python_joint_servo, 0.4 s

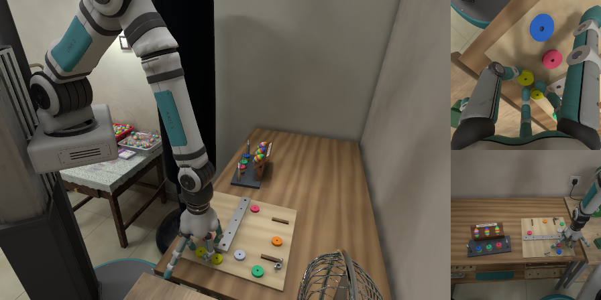R joints 51 43 121 1 16 -6, 325 -324 31, 0 0 -100, 69 -72 0, 36, tips 0 -25 147, 109 -36 133, 15 22 147, -16 22 147, -112 -37 130. Torso joints 744. Camera 169 -811 612, 38 80 -46, 90 -43 1
arm.servo_j([0.888, 0.757, 2.112, 0.012, 0.271, -0.097])
arm.gripper.move(0.036)
arm.move_thumb(0.000, -0.025, 0.147)
arm.move_index(0.109, -0.036, 0.133)
arm.move_middle(0.015, 0.022, 0.147)
arm.move_ring(-0.016, 0.022, 0.147)
arm.move_little(-0.112, -0.037, 0.130)
torso.move(0.744)

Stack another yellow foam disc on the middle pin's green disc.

arm.servo_j([0.889, 0.774, 2.104, 0.012, 0.263, -0.097])
arm.gripper.move(0.028)
arm.move_thumb(0.000, -0.022, 0.147)
arm.move_index(0.113, -0.037, 0.129)
arm.move_middle(0.013, 0.019, 0.147)
arm.move_ring(-0.013, 0.019, 0.147)
arm.move_little(-0.113, -0.037, 0.130)
